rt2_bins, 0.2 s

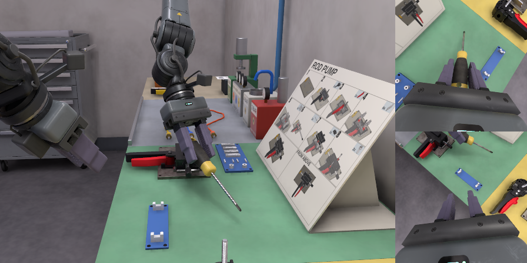R 204 -293 170, 42 49 -77, 76 -64 0, 32. L 397 -116 101, 28 -53 -80, -88 -48 1, 35. Base. Camera 328 -848 388, 8 95 -31, 100 -9 0

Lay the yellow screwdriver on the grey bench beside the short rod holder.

0 128 128 128 128 128 128 168 123 105 117 98 113 93 186 128 128 128
